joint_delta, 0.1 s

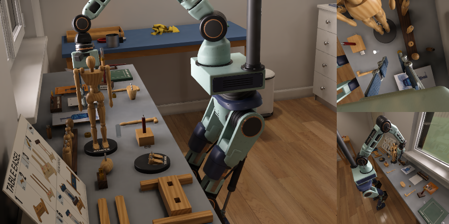R joints 19 37 25 101 -5 45 -82, 531 56 149, -1 20 -98, 100 -5 -2, 38. Torso joints 377. Base. Camera 561 1679 723, -18 -91 -37, -98 21 -5

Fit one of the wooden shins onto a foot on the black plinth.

R470579502386493529495500 B500500500
